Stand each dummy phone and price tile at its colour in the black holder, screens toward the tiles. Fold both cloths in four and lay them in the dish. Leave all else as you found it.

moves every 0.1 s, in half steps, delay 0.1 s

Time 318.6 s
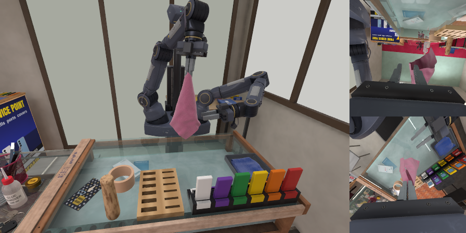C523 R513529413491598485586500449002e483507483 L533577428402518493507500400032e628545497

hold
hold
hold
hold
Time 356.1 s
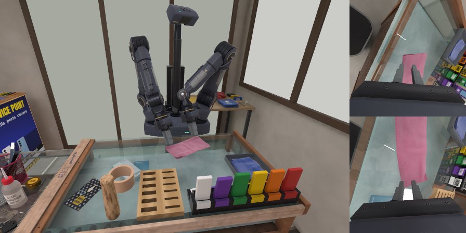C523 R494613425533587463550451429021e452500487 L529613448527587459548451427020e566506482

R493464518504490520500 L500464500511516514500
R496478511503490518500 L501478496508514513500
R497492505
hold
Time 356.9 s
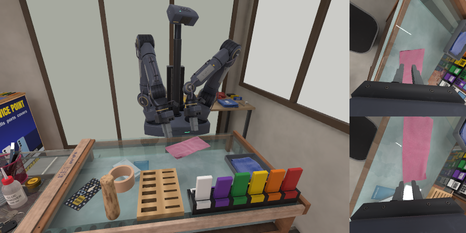C523 R493606428523592468562461432021e458497499 L528606447514592462544460419020e576503493

R505494507498484523500 L511492480508522509500
R506494509499480527500 L512492474510528510500
R506492509499478529500e553504521 L511494470510532510500
R506494511499476527500e546504520 L509494468510534510500
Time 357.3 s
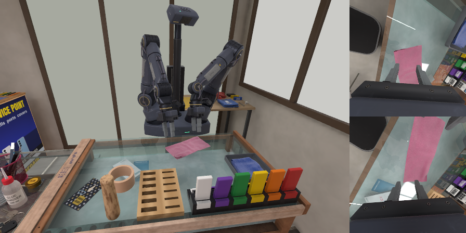C523 R494605429512594469575471440045e464497501 L531605443503594467533468411050e581504497

R508494511499476527500e537504514 L507496468508534511500
R508496513500476524500e528504509 L505496471508532511500
R512498512502474520500e523506506 L501496471510532508500
R512498512503472518500 L499498472509534506500
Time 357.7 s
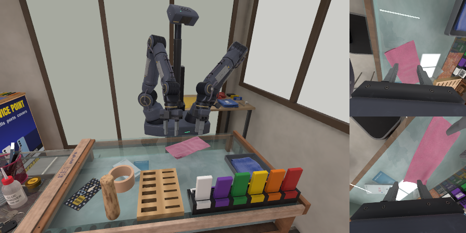C523 R496604431500595470588486455051e473498504 L532605436489596474513476404050e586506496

R512498510503472516500 L497498474509534506500
R514498510500472514500 L498498476509532506500
R516500511500472512500 L496500476509534506500
R518502511502472510500 L494502477509534505500
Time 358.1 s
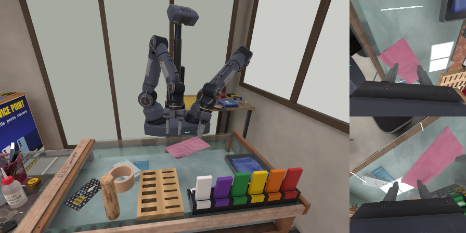C523 R499604433495596471596497474051e475499505 L532604430479597485490483402050e591511490

R519504507501472508500 L490504477509534505500
R521506504499472508500 L488506478509534505500
R523508504499472506500 L489508482509534503500e513544447
R525510504501470504500 L487510484509534503500
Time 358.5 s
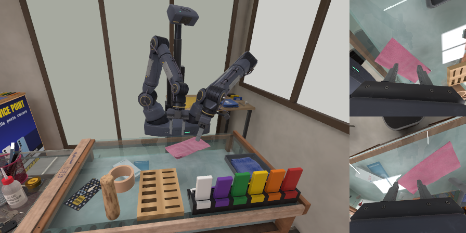C523 R504606434495595470600504494051e477499504 L530606425474596498466489406050e595518480

R522512500500472500500 L485512486509534503500
R520514500500472500500 L484514489509534503500
R520514500498470498500 L482514493506534501500
R520514498497468496500 L483514497506532501500
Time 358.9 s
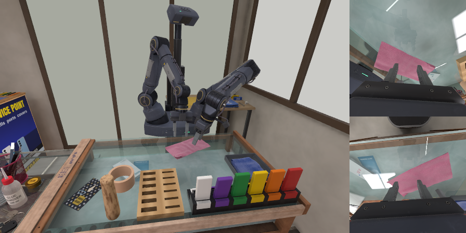C523 R509609434500595470599505515051e477500501 L527609422473596511444494417050e595527469

R518516501499468496500 L484516501508532501500
R516518499499468496500 L484520501508532501500
R512522500497466494500 L484522503506532499500
R512524500497466492500 L485524505506530499500
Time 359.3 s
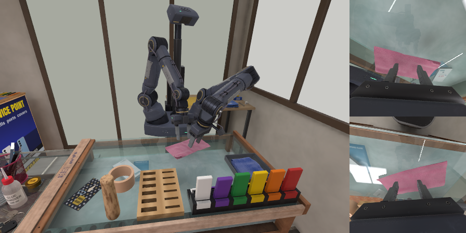C523 R513612433510595470592503538051e475500496 L524613421477595522426498432050e592534461

R508520499497472494500 L487520506504524499500
R506516499499480496500 L493516505502518500500
R502508502500490498500 L497508505
R500502502 L498502502
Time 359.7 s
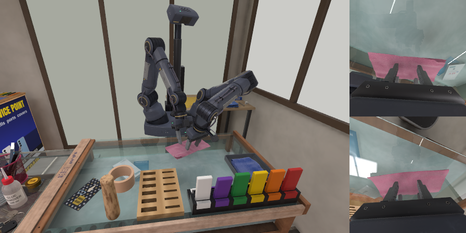C523 R515617433519594471584500554051e471501488 L522617422481594528416500445050e589539456

L498500502500500500500
hold
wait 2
R498500502 L500498500
R498500500
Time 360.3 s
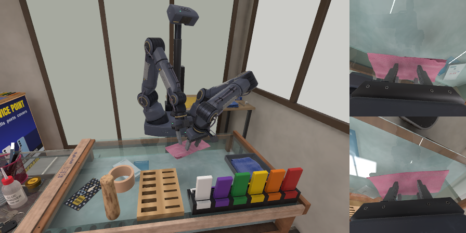C523 R515617433519594471584500555051e471501488 L522617422481594529416500446050e589539455

L498498500
hold
hold
hold
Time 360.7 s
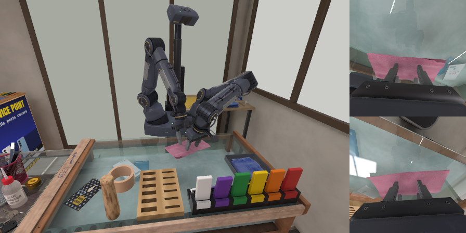C523 R515617432519594471584500554051e471501488 L522617422481594529416500445050e589539455

R498502502 L500502502
R498506502 L500504502
R498508502 L498506502
R498506502 L498506502
R498504502 L498506502
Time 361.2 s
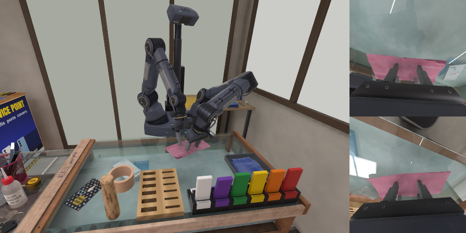C523 R515618433519594471584500554051e472502487 L522618422481594529416500445050e589540455

R500506502 L500506500
R500506500 L500506500
R498506500 L498506502
R498506502 L498506502
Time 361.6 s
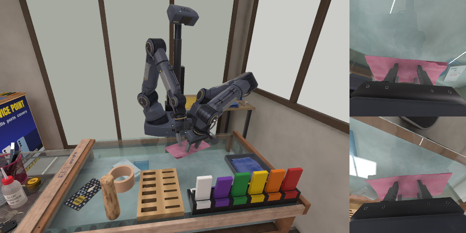C523 R515620432519594471584500554051e473502486 L522620422481594529416500445050e589541455

R498506502 L498506502
R498498502 L498498502
hold
hold
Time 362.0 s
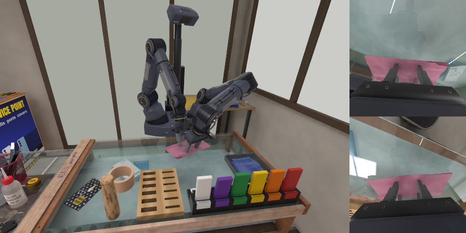C523 R515620433519594471584500554051e473502486 L522620422481594529416500445050e589541454

hold
hold
hold
R498500502 L500500502
R498502502 L500502502
L500504502
R498504502 L498506502
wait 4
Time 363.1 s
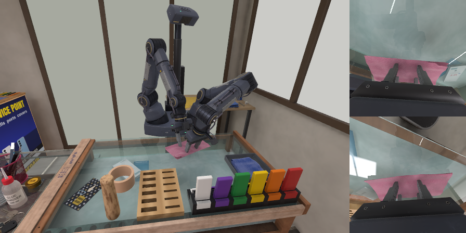C523 R515620433519594471584500554051e473502486 L522620422481594529416500445050e589541454

R498504502500500500497 L500504502500500500497
R498502502500500500496 L500504502500500500508
R498502502500500500508
hold
R498504502 L498504502500500500497
R498504502500500500497
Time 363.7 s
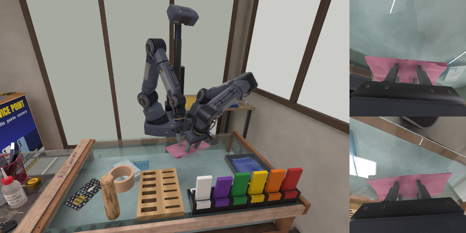C523 R515620433519594471584500554047e473502486 L522620422481594529416500445048e589541454

hold
L500506502500500500497
R498502502502500502497
L500504502500500500497
